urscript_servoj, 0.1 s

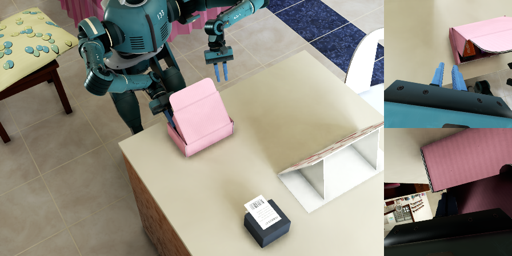R joints 105 19 -132 131 -163 95 136, 467 -98 96, 93 -4 -36, 7 100 5, 2. L joints 99 56 -86 131 76 -80 50, 426 159 171, 47 -14 -87, -43 -90 -9, 20. Torso joints 267. Base. Camera 1536 -602 1536, -55 30 -78, 53 85 -5
servoj([1.8361, 0.3297, -2.3103, 2.2858, -2.8474, 1.6558, 2.3820]) # right
rq_move(250) # right
servoj([1.7237, 0.9699, -1.5015, 2.2926, 1.3183, -1.4036, 0.8811]) # left
rq_move(208) # left
set_torso([0.267])
set_base([0.000, 0.000, 0.0000])

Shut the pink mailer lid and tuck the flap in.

servoj([1.8339, 0.3271, -2.3117, 2.2844, -2.8509, 1.6621, 2.3850]) # right
rq_move(255) # right
servoj([1.7819, 0.9404, -1.4520, 2.1474, 1.5425, -1.4608, 0.5295]) # left
rq_move(126) # left
set_base([0.000, 0.000, -0.0001])
